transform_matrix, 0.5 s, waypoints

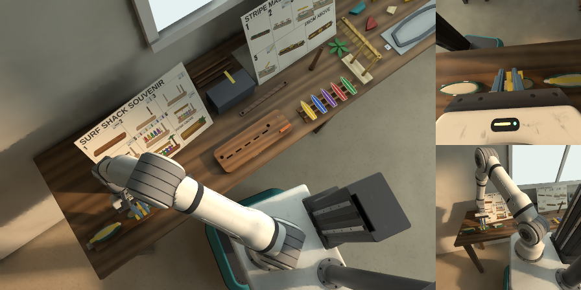R 411 -255 67, -12 55 -82, 98 22 0, 16. Base. Camera 207 -57 1184, -11 -28 -96, -93 38 -1
matrix: -0.184 0.975 -0.123 0.411 0.803 0.221 0.554 -0.255 0.568 0.003 -0.823 0.067; gripper: 0.016
base: 0.000 0.000 0.000

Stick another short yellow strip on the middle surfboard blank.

matrix: -0.184 0.975 -0.122 0.417 0.802 0.221 0.554 -0.278 0.568 0.004 -0.823 0.069; gripper: 0.000
